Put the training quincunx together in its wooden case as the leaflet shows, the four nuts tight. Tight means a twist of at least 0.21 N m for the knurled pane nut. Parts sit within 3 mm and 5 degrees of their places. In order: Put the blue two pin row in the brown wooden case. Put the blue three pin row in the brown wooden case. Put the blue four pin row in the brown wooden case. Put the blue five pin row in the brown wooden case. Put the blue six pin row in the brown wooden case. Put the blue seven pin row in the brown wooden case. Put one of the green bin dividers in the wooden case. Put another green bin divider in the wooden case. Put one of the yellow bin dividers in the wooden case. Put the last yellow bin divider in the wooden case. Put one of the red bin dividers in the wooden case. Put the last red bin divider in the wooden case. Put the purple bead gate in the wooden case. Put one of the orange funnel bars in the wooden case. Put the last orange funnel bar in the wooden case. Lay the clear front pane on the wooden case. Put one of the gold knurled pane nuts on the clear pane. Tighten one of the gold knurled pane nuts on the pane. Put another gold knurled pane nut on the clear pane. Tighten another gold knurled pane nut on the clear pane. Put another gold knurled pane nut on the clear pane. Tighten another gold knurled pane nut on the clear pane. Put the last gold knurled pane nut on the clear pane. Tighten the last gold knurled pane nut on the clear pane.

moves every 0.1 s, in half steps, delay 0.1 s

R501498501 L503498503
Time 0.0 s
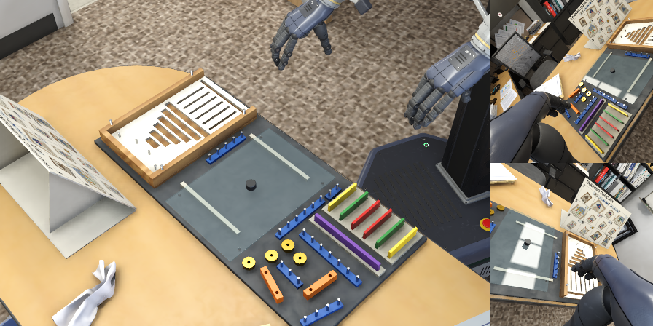C549 R524736529500600500406500465096t515488623i521606624m504606625r487607622l472604602e534733598 L582713463500600500594500535096t515512623i521394624m504394625r487393622l472396602e647721444

B502501504
L500498503 B508503514
R501500501 B516505527
B523508539
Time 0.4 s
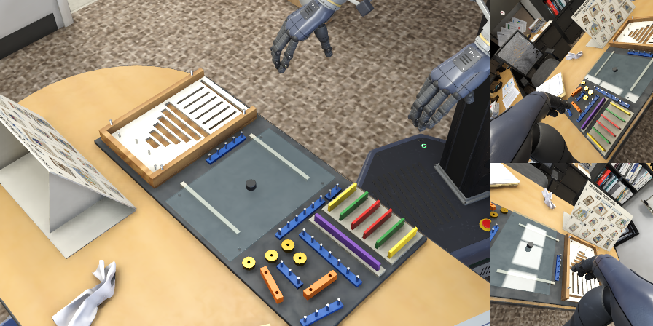C549 R524736524500600500407500462096t515488623i521606624m504606625r487607622l472604602e533733594 L584712460500600500593500538096t515512623i521394624m504394625r487393622l472396602e648721443

B530511550
B535514560
B538515567
B540516571
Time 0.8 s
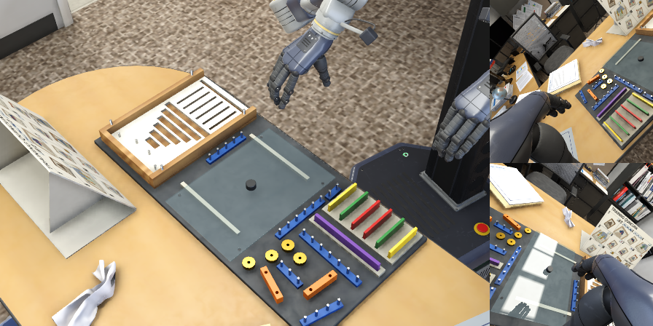C549 R522737495500600500415500447096t515488623i521606624m504606625r487607622l472604602e521733569 L591713442500600500585500553096t515512623i521394624m504394625r487393622l472396602e658721437

B542517572
B541517571
B539515568
B536514563
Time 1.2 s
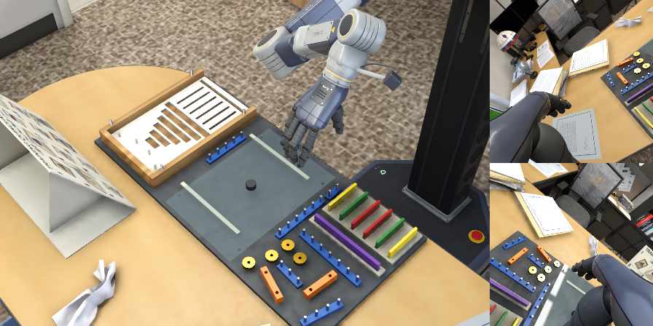C549 R529737457500600500429500430096t515488623i521606624m504606625r487607622l472604602e511733529 L608713420500600501571499570096t515512623i521394624m504394625r487393622l472396602e674721431

B531512554
B525510544
B518507532
B511504519
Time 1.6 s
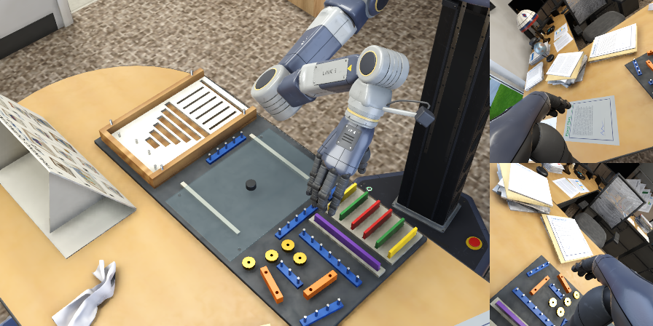C549 R539736432500600500441500420096t515488623i521606624m504606625r487607622l472604602e509733498 L623713408500600501559500580096t515512623i521394624m504394625r487393622l472396602e687721428

hold
hold
hold
hold
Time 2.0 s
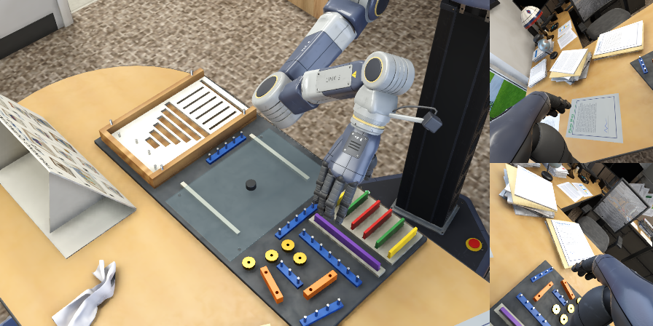C549 R540736429500600500442500418096t515488623i521606624m504606625r487607622l472604602e510733492 L624713407500600500558500582096t515512623i521394624m504394625r487393622l472396602e689721428

hold
R500498500 L500498500
R498486504e500488500 L498486504e499488499
R498470504e499472501 L500468506e499472499
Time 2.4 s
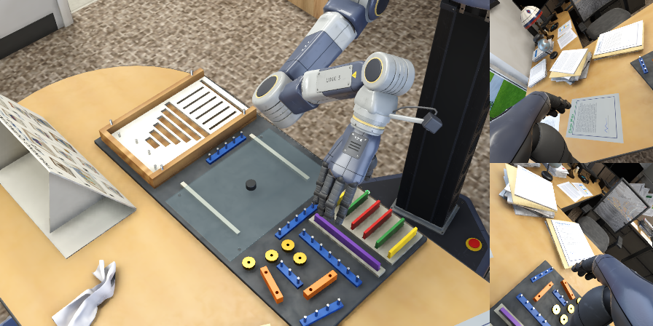C549 R540736429500600500442500418096t515488623i521606624m504606625r487607622l472604602e510733492 L625712407500600501558500582096t515512623i521394624m504394625r487393622l472396602e689721428

R498456504e500458500 L500456506e499458499
R500448503e500454497 L500448503e497452497
R500450503e502454496 L500450503e497452497
R500456503e501458499 L500456503e499458499
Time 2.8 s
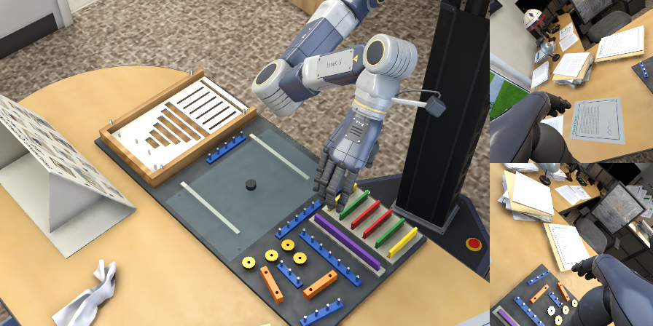C549 R540726429500600500442500418096t515488623i521606624m504606625r487607622l472604602e510724491 L624702407500600500558500582096t515512623i521394624m504394625r487393622l472396602e689712428

R500460503e500460500 L500458503e500460500
R500466503e500464503 L500466503e501466501
R500480503e500476506 L500480503e501480504
hold
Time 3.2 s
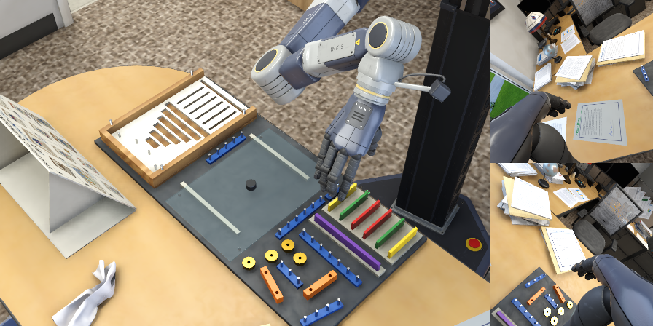C549 R540718429500600500442500418096t515488623i521606624m504606625r487607622l472604602e510715491 L625694407500600500558500582096t515512623i521394624m504394625r487393622l472396602e689703428

hold
hold
L498498504
hold
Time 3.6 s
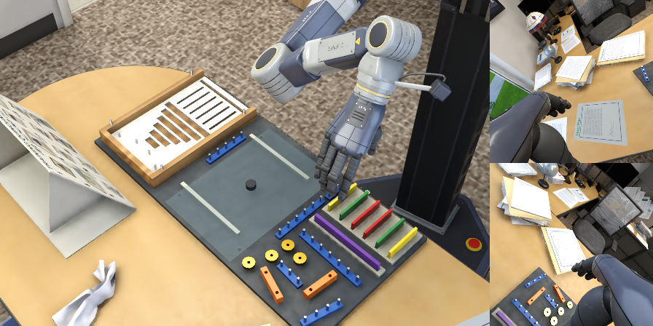C549 R540718429500600500442500418096t515488623i521606624m504606625r487607622l472604602e510715492 L624694407500600500558500582096t515512623i521394624m504394625r487393622l472396602e689702428

Rm500498500
Ri498500500m500481499r500489501l500498501
Ri496500500m500456485r500458494l502476507
Ri495500500m502445462r502437467l506446496
Rm502460457r503450448l507439468
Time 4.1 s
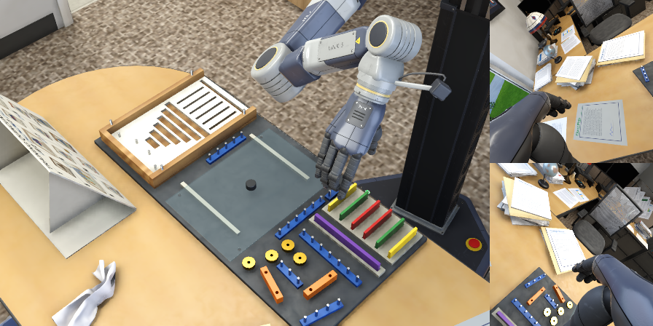C549 R540718429500600500442500418091t515488623i519606624m504583622r487589622l472597606e510714492 L624694407500600500558500582096t515512623i521394624m504394625r487393622l472396602e689703428

Ri498500500m502483469l505462455
Rl501489465
Rm500499494l500500486
Rt500501500i500499500m500500496r500501495l500501494
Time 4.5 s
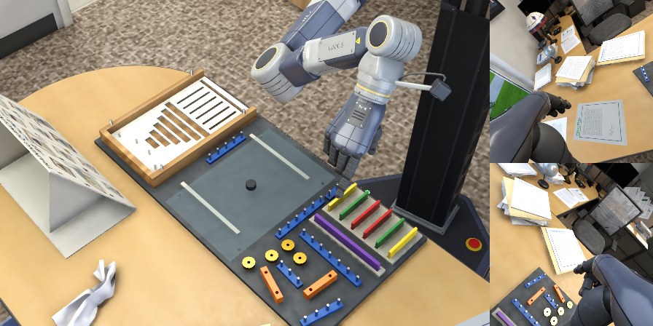C549 R540718429500600500442500418072t515488623i516605624m506544579r490540571l479538566e510714492 L624694407500600500558500582096t515512623i521394624m504394625r487393622l472396602e689703428

R498504507500496500500t500509501i500491501
R498510513500488500500t500513501i500489501e483506517
R498524524499476501500t500515501i500485501r500500499e465512539
R498538535497462500500t500513500i500486500e460530560
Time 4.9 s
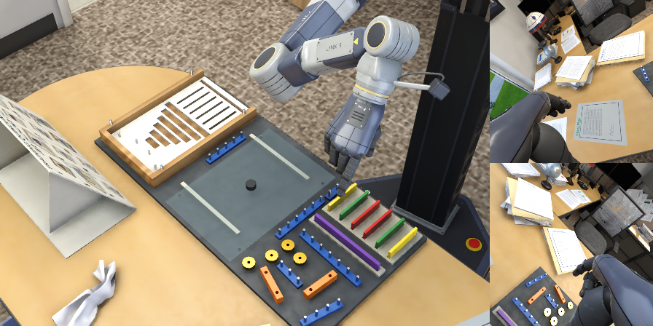C549 R540719430500600500446500416059t515496624i516597625m506544575r490541566l478539560e508715493 L625694407500600500558500582096t515512623i521394624m504394625r487393622l472396602e689703428

R497556549499448499500t500513500i500487500
R496570562497438500500t500514500i500488500
R495580571497430500500t500512500i500488500
R495586573497422500500t500510500i500488500
